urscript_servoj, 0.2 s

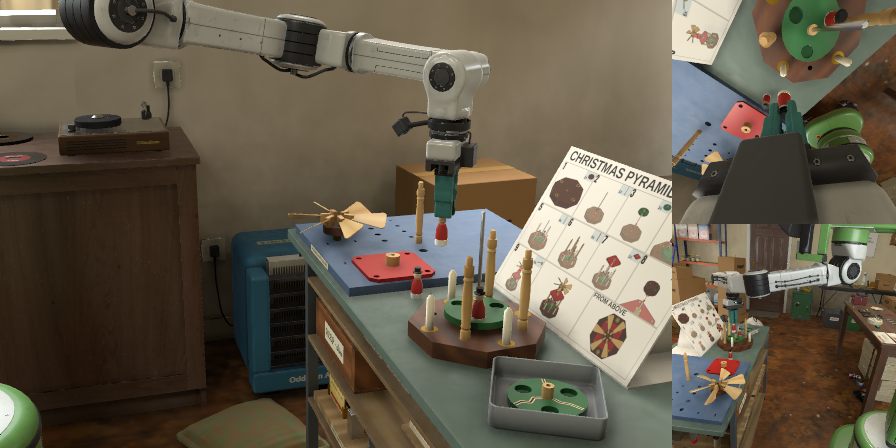R joints -50 80 93 80 -80 -86 -12, 861 63 194, 0 0 -100, -33 -94 0, 10. Torso joints 437. Base. Camera 752 -1243 571, -5 95 -30, 100 6 1
servoj([-0.8677, 1.3920, 1.6195, 1.3961, -1.4016, -1.4955, -0.2053])
rq_move(227)
set_torso([0.437])
set_base([0.000, 0.000, 0.0000])

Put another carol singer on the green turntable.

servoj([-0.7212, 1.4253, 1.5562, 1.2114, -1.4294, -1.5364, -0.4542])
rq_move(254)
set_base([0.000, 0.000, 0.0001])
